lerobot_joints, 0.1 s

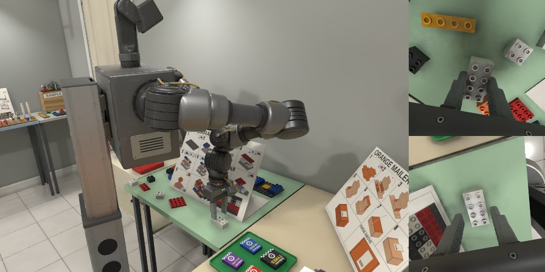R joints 81 11 -126 136 -68 -33 106, 271 -157 48, 0 0 -100, -96 -27 0, 42. L joints 87 43 -119 102 -59 -9 -72, 472 332 50, 1 -1 -100, -63 -77 0, 31. Torso joints 782. Base. Camera -149 -932 652, 41 85 -33, 89 -45 -4
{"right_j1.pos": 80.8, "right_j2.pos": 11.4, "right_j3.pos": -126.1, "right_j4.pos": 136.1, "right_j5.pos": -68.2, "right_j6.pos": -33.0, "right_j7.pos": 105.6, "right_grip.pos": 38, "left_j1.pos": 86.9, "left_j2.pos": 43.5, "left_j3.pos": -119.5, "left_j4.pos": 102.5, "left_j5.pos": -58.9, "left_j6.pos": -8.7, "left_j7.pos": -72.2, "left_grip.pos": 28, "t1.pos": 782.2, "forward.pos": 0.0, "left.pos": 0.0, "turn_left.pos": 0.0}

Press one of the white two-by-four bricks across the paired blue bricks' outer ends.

{"right_j1.pos": 80.8, "right_j2.pos": 11.5, "right_j3.pos": -126.1, "right_j4.pos": 136.1, "right_j5.pos": -68.2, "right_j6.pos": -33.0, "right_j7.pos": 105.5, "right_grip.pos": 38, "left_j1.pos": 87.0, "left_j2.pos": 35.7, "left_j3.pos": -115.5, "left_j4.pos": 101.1, "left_j5.pos": -63.7, "left_j6.pos": -7.3, "left_j7.pos": -54.7, "left_grip.pos": 1, "t1.pos": 782.1, "forward.pos": 0.0, "left.pos": 0.0, "turn_left.pos": 0.0}
